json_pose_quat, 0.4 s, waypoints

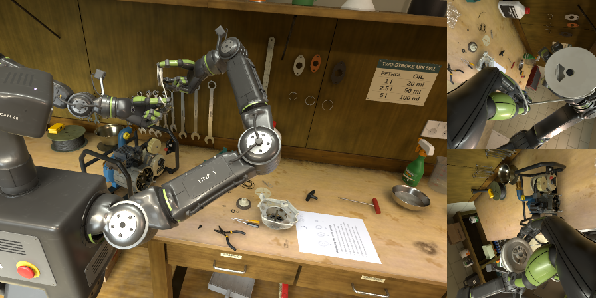R 419 -170 549, -25 97 -1, 55 13 -83, 61, tips 12 8 124, 24 83 125, 6 84 125, -10 43 56, -22 41 51. L 347 -202 490, -7 -93 35, -67 31 68, 0, tips 15 -42 126, 24 -50 125, 6 -48 125, -10 -42 57, -22 -41 52. Camera -355 -447 770, 86 9 -50, 14 -99 7
{"right": {"position": [0.419, -0.170, 0.549], "rotation": [0.693, -0.647, -0.294, -0.121], "gripper": 0.061, "thumb": [0.012, 0.008, 0.124], "index": [0.024, 0.083, 0.125], "middle": [0.006, 0.084, 0.125], "ring": [-0.010, 0.043, 0.056], "little": [-0.022, 0.041, 0.051]}, "left": {"position": [0.347, -0.202, 0.490], "rotation": [0.775, 0.519, -0.231, 0.277], "gripper": 0.000, "thumb": [0.015, -0.042, 0.126], "index": [0.024, -0.050, 0.125], "middle": [0.006, -0.048, 0.125], "ring": [-0.010, -0.042, 0.057], "little": [-0.022, -0.041, 0.052]}}

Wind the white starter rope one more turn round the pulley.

{"right": {"position": [0.419, -0.169, 0.549], "rotation": [0.693, -0.648, -0.293, -0.120], "gripper": 0.046, "thumb": [0.016, 0.028, 0.122], "index": [0.023, 0.073, 0.124], "middle": [0.006, 0.072, 0.123]}, "left": {"position": [0.365, -0.183, 0.475], "rotation": [0.719, 0.504, -0.342, 0.335], "thumb": [0.016, -0.055, 0.122], "index": [0.022, -0.043, 0.124], "middle": [0.006, -0.045, 0.124], "little": [-0.021, -0.041, 0.052]}}
